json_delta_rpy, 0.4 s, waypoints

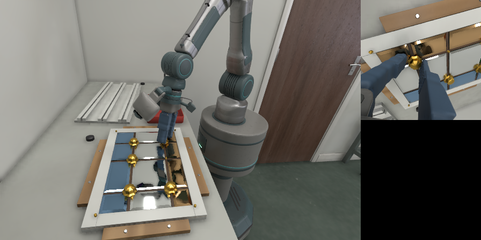R 393 276 38, 15 16 -97, 49 85 22, 34. Base. Camera 440 808 405, -17 -86 -48, -99 15 8

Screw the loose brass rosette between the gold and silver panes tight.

{"arm": {"position": {"x": -9.0, "y": 4.3, "z": -0.7}, "rotation": {"roll": 0.5, "pitch": 2.7, "yaw": 42.5}}, "base": {"forward": 0.1, "left": 0.0, "turn_left": 0.0}}
